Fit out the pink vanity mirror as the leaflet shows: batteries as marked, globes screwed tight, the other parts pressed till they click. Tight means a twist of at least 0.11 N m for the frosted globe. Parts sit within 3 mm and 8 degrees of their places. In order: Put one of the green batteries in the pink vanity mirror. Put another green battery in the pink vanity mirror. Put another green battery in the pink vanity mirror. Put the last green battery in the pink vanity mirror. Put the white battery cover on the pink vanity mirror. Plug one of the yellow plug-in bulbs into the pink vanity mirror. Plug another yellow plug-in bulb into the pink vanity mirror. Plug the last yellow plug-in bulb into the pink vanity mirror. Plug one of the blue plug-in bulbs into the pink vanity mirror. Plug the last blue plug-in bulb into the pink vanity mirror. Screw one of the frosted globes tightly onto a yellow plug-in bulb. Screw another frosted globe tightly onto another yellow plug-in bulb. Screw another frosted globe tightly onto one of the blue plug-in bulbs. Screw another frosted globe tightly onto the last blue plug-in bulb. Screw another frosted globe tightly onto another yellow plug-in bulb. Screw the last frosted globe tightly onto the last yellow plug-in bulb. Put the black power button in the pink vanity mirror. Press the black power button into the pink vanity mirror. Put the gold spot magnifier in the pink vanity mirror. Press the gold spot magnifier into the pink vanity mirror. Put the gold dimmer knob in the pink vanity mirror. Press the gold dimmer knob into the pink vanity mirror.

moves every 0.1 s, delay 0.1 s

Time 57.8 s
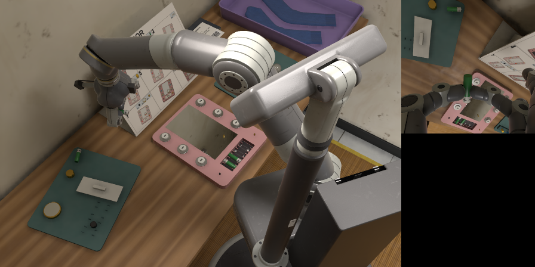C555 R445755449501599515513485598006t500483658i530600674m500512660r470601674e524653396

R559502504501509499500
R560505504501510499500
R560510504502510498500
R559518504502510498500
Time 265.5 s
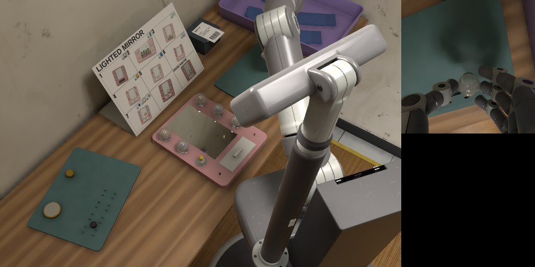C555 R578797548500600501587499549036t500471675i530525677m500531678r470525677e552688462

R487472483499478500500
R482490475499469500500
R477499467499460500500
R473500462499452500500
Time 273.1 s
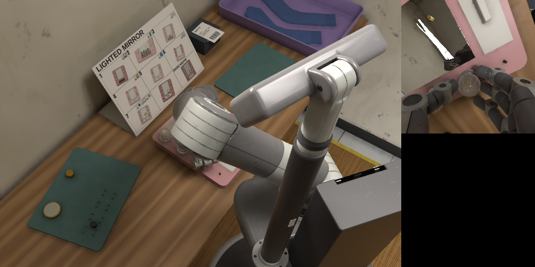C555 R502803441499600500531500405035t500472676i530522677m500530678r470521677e504667368

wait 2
Rt500504499m500494499
R501500500t500501500m500499500
Rt500498500i500502500m500501500r500502500
R500500500t500497500i500503500m500503500r500503500
R500499500t500496500i500505500m500504500r500505500
R500499500500498500500t500494499i500509500m500506499r500510500
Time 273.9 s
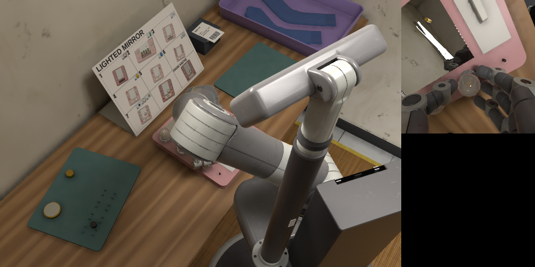C555 R503803441499600500529500404039t500470676i530523677m500532679r470522677e504668367

R500500500500489499500i500508501m500503500
R500501500500477499500t500497500i500506501m500499500r500507501
R499500500500462500500t500499500i500503501
R500500500500450500500i500502500
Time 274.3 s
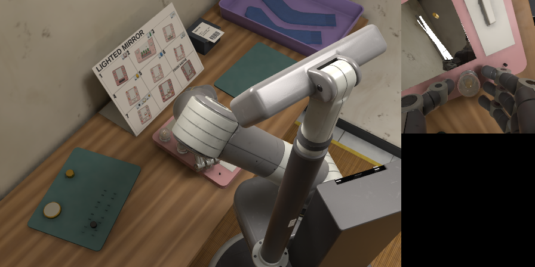C555 R503803440500600500546500411048t500465676i530531678m500536678r470531677e505666369

R500500499500445500500r500501500
R499500499500444500500
R500499499500444500500
R500499499500444500500
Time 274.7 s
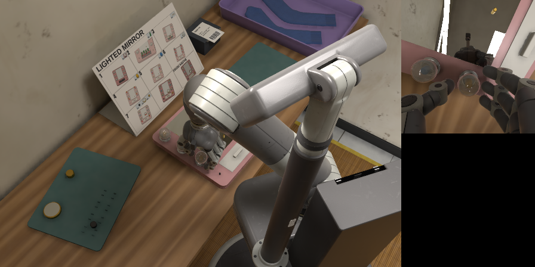C555 R502803440500600500596500473046t500464676i530533678m500534678r470533678e514658379

R500500499500444500500
R501500499500444500500
R501500499500444500500
R501500499499445500500
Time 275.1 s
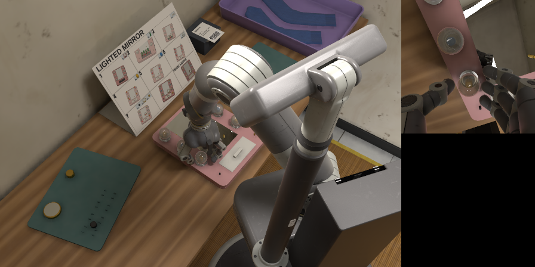C555 R502803440500600501583500556046t500464676i530533678m500534678r470533678e522652388

R501500500499445500500
R501500500500444500500
R502500500500444500500
R501499500500444500500
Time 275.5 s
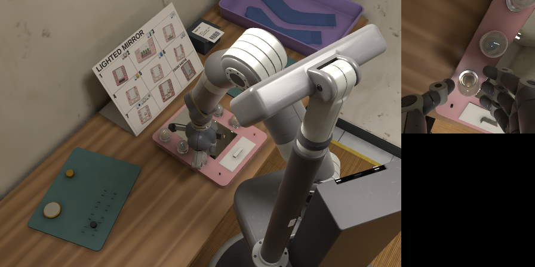C555 R503803440500600500511500599046t500464676i530533678m500534678r470533678e529650396

R501500501500445500500
R501500500500445500500
R501500501499444500500
R500500501499444500500e508500511
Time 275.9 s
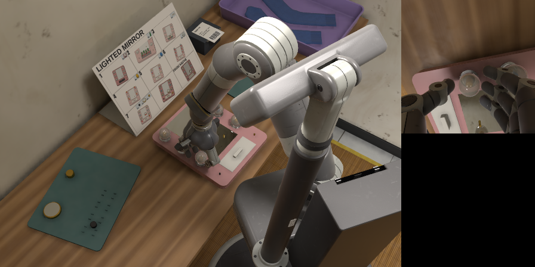C555 R503803440500600500431499573046t500464676i530533678m500534678r470533678e535648402

R500500501500444500500
R500500500500444500500
R501500501500444500500
R500500502500444500500
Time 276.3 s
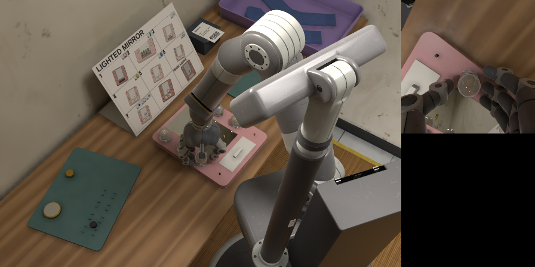C555 R503803440500600500400500494046t500464676i530533678m500534678r470533678e539648407

R499500501500444500500
R499500500500444500500
R500500500500444500500
R500500501500444500500
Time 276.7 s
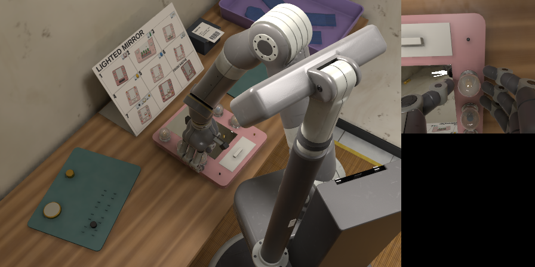C555 R503803440500600500440500420046t500464676i530533678m500534678r470533678e543648412

R499500500500445500500e507502510
R499500500500447500500
R499500500500457500500
R500500500500470500500t500504500i500496500m500495500r500496500
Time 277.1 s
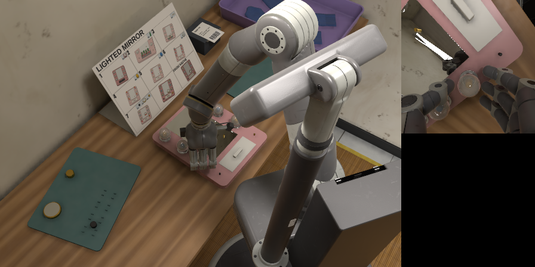C555 R503803440500600500521500402046t500464676i530533678m500534678r470533678e547649417

R500501500500485500500t500512500i500489500m500488500r500489500
R500501500500496500500t500504499i500499500m500498499r500498500
Rt500506498i500499499m500497498r500498499
Rt500509496i500499498m500494497r500499498
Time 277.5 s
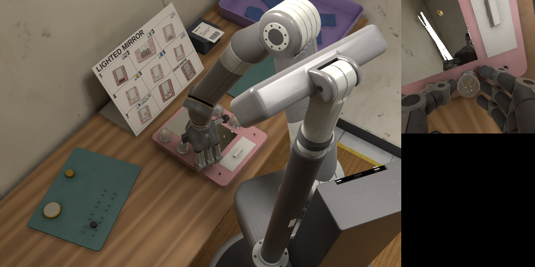C555 R503804440501600500548500412038t500469676i530527678m500530679r470527678e548650419

Rt500510497r500497499
Rt500511497i500495499m500490498r500495499
R500500499500502500500
R500499499500511500500i500496500
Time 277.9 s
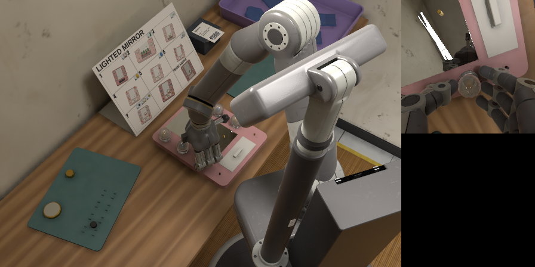C555 R503804441500600500547500412037t500471675i530526676m500531678r470525677e548650419

R500499499500523501500t500511497m500489498r500498500
R501499499500539501500r500498500
R501499499500551500500i500499500m500488498
R500499499500556500500i500499500
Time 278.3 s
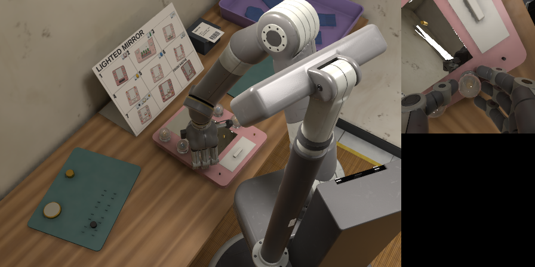C555 R503804441500600500514500401036t500472675i530522676m500531678r470522676e547649417

R500499498500557500500t500511497r500499500e488498484
R500500499500557500500t500512497i500499500
R500500499500557500500
R500499499500557500500
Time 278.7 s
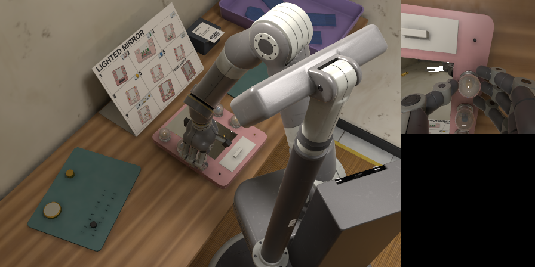C555 R503804440500600500434499425036t500471675i530522676m500531678r470521676e542649412

R500500499500557499500
R499500499500557499500
R499500499501557500500
R499500499501557500500
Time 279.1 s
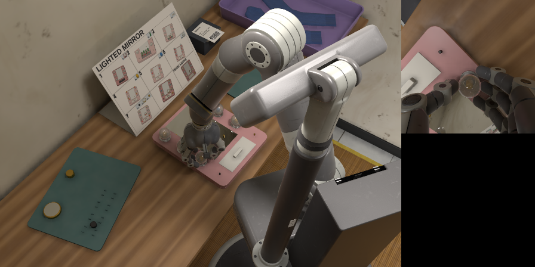C555 R503804440500600499400500502036t500472676i530521676m500531679r470521676e538648407

R499500500500556500500
R500500500500556500500e487502486
R500500500500556500500
R500500500500556500500t500512496i500499500m500486497r500499500
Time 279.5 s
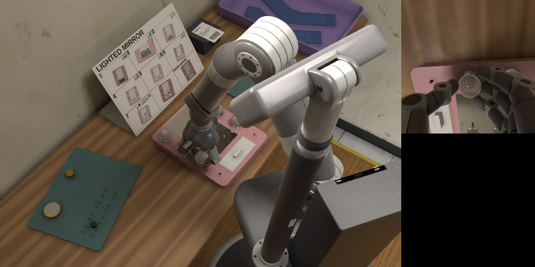C555 R503804439500600500437500578036t500472676i530521676m500531679r470521676e533649401

R500500501500556500500
R500500501500556499500
R500500501500556499500
R501500501500556500500
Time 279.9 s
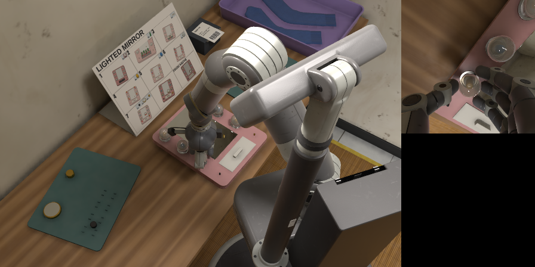C555 R502804439500600500518500598036t500472675i530520676m500531679r470520676e528650395

R501500501500556500500e484507482
R501500501500556500500
R501500500500557500500
R502500500500556500500
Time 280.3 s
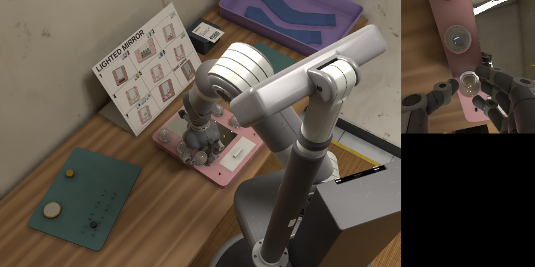C555 R502804440500600500587500549036t500472675i530520676m500531679r470520676e521653387

R501500500500556500500
R501500500500556500500
R501500499500556500500
R501500499500556500500
